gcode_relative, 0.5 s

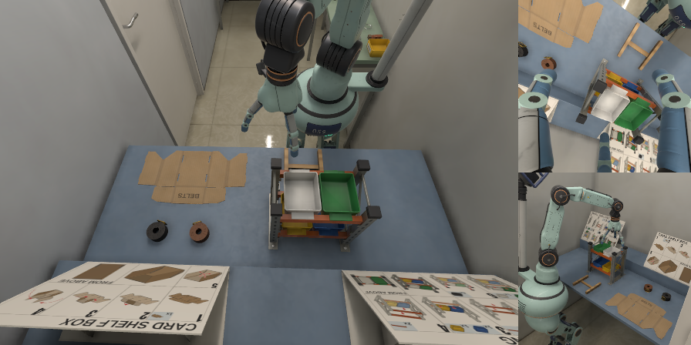R 354 -216 380, 1 0 -100, 3 100 0, 142, tips 0 -82 147, 71 41 147, -71 41 146. Base. Camera 762 -240 842, -52 -3 -86, -3 100 -2

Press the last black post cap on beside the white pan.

G91 G1 X-15.3 Y0.2 Z5.2 A-0.4 B-0.1 C-0.1 S142.1
